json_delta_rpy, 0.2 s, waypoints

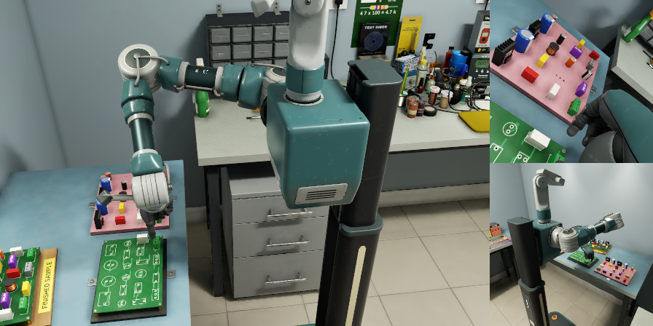R 395 -87 62, 2 0 -100, -1 -100 0, 19, tips 15 23 124, 15 71 126, 6 44 74, -10 40 66, -21 39 59. Base. Camera 296 856 885, -12 -82 -56, -99 14 0

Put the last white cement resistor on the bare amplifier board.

{"arm": {"position": {"x": 22.4, "y": -58.6, "z": -5.5}, "grip": 0.21, "thumb": {"thumb_x": -0.3, "thumb_y": -0.8, "thumb_z": 0.1}, "index": {"index_x": -0.3, "index_y": 0.5, "index_z": 0.0}, "middle": {"middle_x": -0.1, "middle_y": 0.2, "middle_z": 0.2}, "ring": {"ring_x": -0.1, "ring_y": 0.1, "ring_z": -0.8}, "little": {"little_x": 0.0, "little_y": 0.2, "little_z": -0.9}}, "base": {"forward": 0.6, "left": -0.1, "turn_left": 0.0}}
